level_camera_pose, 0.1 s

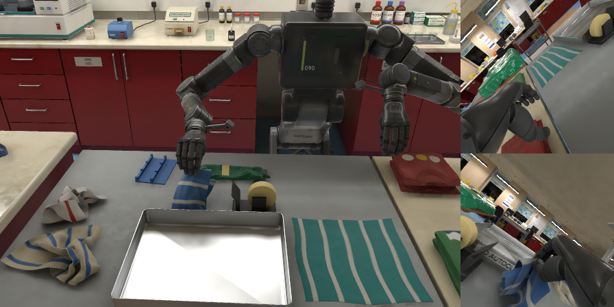R -99 606 932, -3 71 -70, -3 -70 -71, 0, tips 15 49 120, 17 62 126, 3 57 125, -13 53 122, -27 55 109. L 472 592 1046, -2 99 -14, 18 14 97, 62, tips 15 -8 124, 21 -85 125, 4 -85 125, -13 -86 122, -28 -88 109. Base. Camera 1520, 0 51 86, 100 0 0
R475652483497571430497430429000t500500500i500500500m500500500r500500500l500500500 L618648511498599486518514597062t500500500i500500500m500500500r500500500l500500500 B500500500

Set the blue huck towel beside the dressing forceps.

R475655485497572431496431428000t505523486i503477491m501491496 L618648511498599486518514597063
